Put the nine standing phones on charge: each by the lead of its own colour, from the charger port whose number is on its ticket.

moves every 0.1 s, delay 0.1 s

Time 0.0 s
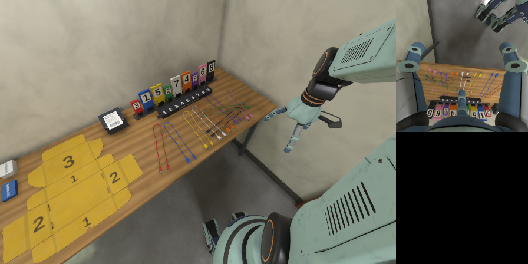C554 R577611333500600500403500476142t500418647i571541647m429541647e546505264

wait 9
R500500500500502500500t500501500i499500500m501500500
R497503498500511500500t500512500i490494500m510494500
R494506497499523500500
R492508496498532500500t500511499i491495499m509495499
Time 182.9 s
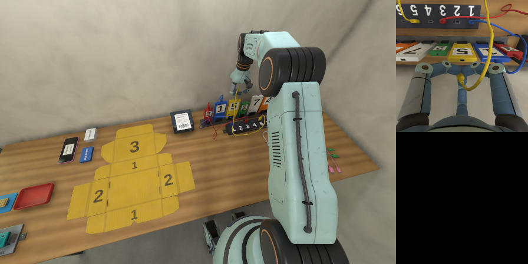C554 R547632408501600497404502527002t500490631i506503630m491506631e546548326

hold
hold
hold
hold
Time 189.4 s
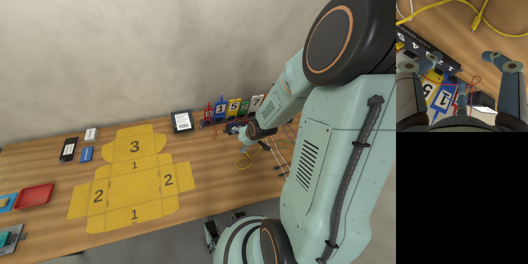C554 R551656354504594534405514471084t500450647i544525647m457525647e546518297

R498481505488508504500
R498484505489507509500
R498487504491507512500
R499489503492506512500
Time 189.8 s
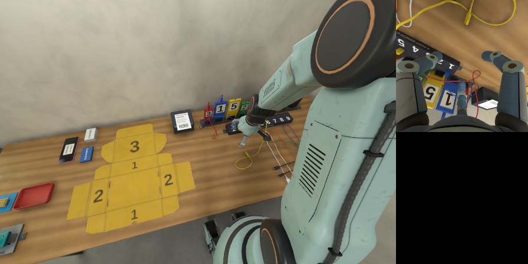C554 R550648355496598518402500480084t500450647i544525647m457525647e547517294

R500492502495504509500
hold
hold
hold
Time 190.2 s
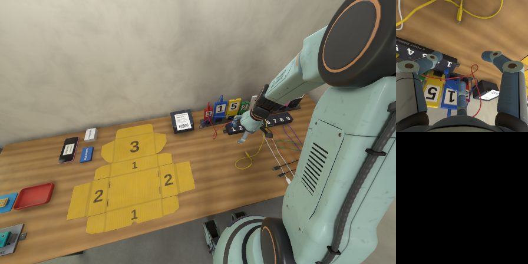C554 R550646356489598514402491484084t500450647i544525647m457525647e548517295

hold
R500500500
hold
R500501500
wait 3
R507506492500504500500t500508498i493496497m507496497
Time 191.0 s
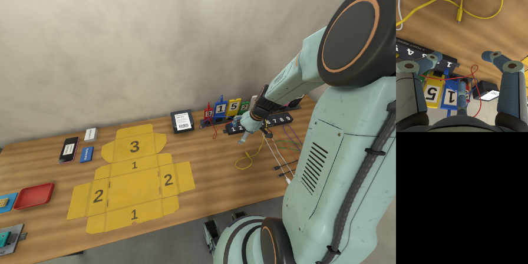C554 R550647356489598514402491484084t500450647i544525647m457525647e548517295

R515513484500509501500t500512493i490494493m510494493
R523520478500513501500t500512492i489494492m510494492
R526526475500514500500t500511489i488494488m512493488
R520533479500511500500t500511492i490494492m510494492
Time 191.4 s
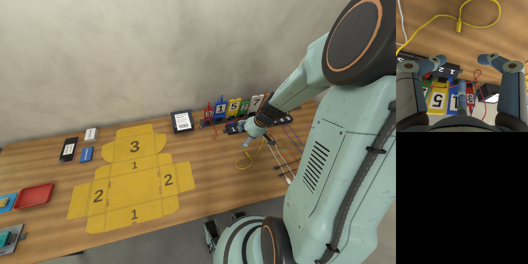C554 R557653349490598515400490498059t500462640i533519640m467519639e552518297

R511536488500507500500i491495495m510494495
R505534495500503499500t500505498i492495498m508495499
R502527498t500503499m505497499
R500515499500500499500t500503499i495497499m505497499
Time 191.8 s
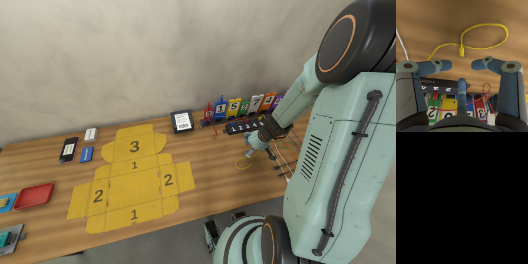C554 R562668344492598516401491507035t500472633i522512633m479512633e556526307

R500505500t500505500i495498500m504498500
Rt500506500
Ri498499500
Rt500504500
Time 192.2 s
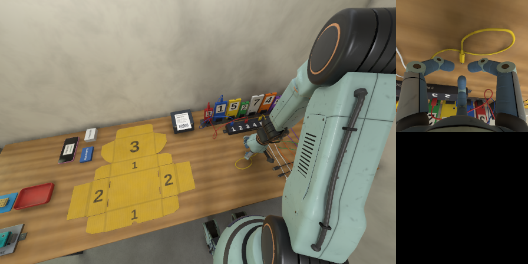C554 R562670344492598516401491507024t500479633i516510633m483510633e556527308

Rt500502498i496497497m504497497
R502504498498500499500t500500499i499499499m502499499
R505511494494500497500t500501500i501500500m499500500
R507516492493501497500t500500501
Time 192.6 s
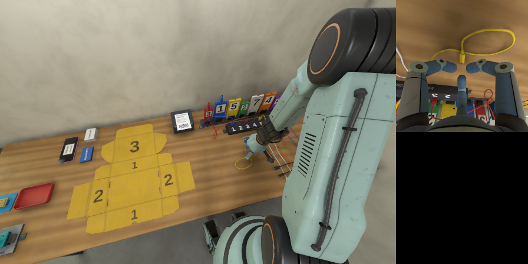C554 R563672343494599512400493507020t500480632i515508631m485508632e556529310

R506515494495501498500m498501501
R503512496497500498500
R500509498
R498506499
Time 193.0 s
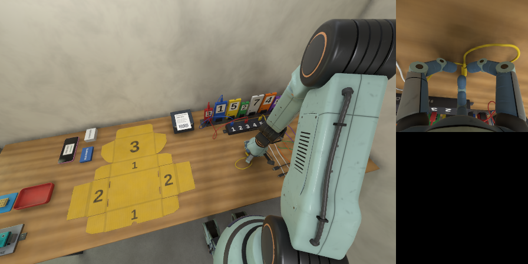C554 R564677341497600507400496508022t500481632i516509632m483509632e557533314

R497504498
R496504498
R496503500
R496502503
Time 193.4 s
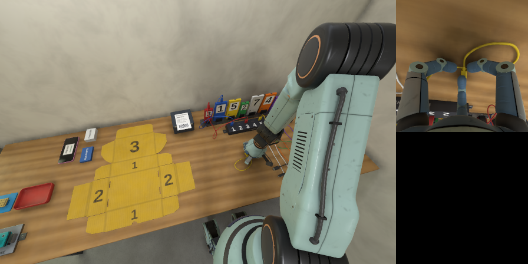C554 R563679340497600507400496508021t500481632i516509632m484508631e556534315

R496501506m499502502
R497500507
R497498506m498503503
R498494504m497502503
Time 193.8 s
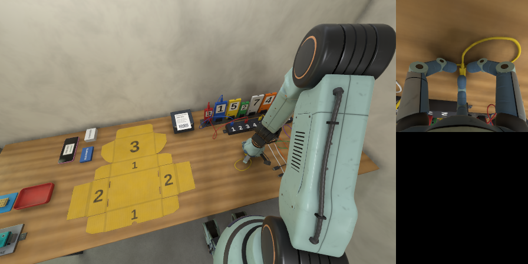C554 R562679342497600507400496508021t500481633i516509632m485509631e555534315

R499490501m497502503
R500490499m499500500
R501495499m501499499
hold
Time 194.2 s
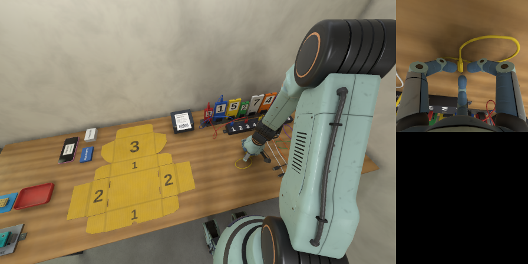C554 R561676343497600507400496508023t500480633i516509632m482511634e555531313

R500500501
hold
hold
hold
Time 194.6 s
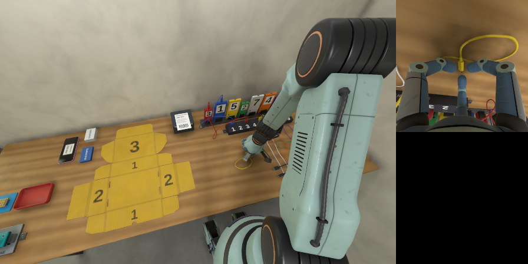C554 R561675343497600507400496508022t500480633i516509632m483510633e555531313

R500500500502497496500t500498500i502501501m498501500
R500501501504494491500
R499501502508493491500
R497502503512493493500i501501500
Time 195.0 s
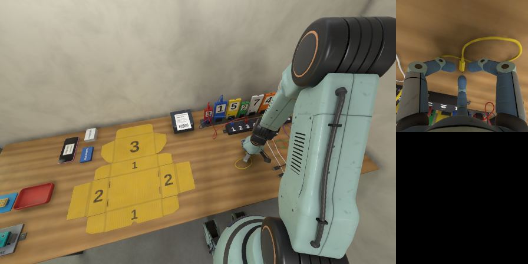C554 R561676344507599516400507500026t500479633i518510633m482511633e552531312

R500502503513495497500
R501501503512499504500
R501501502511502510500
R500502502511503516500
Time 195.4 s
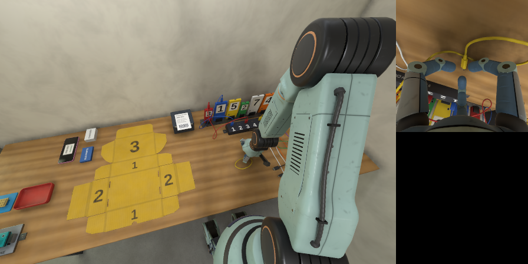C554 R561676346501595531400502499026t500478633i518511633m482511633e554532313

R500503502509504519500
R500504501506504516500
R500506500503503511500
R501506498
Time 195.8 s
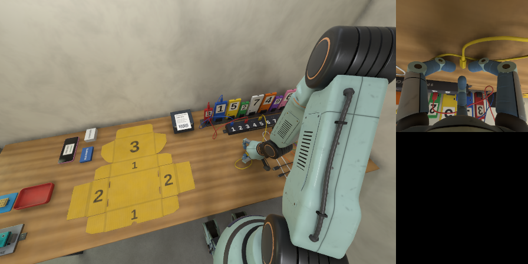C554 R560678346481590541403478504026t500478633i518511633m482511633e564536315

R502505496501500502500
R503503493
R504501492499500500500t500501500i500499500m501499499
R502499494496500499500t500502500i498497499m504498498
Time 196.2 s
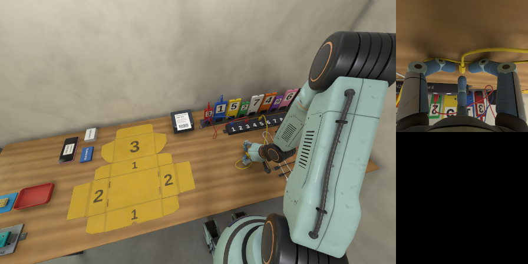C554 R562679344481590540403477504025t500479632i517512632m482510633e566537316

R501496496493500498500t500504498i495496497m506496496
R500492499489500496500i496497498m505497498
R499490502487500493500t500502499
R500493503492500494500t500502500i499499500
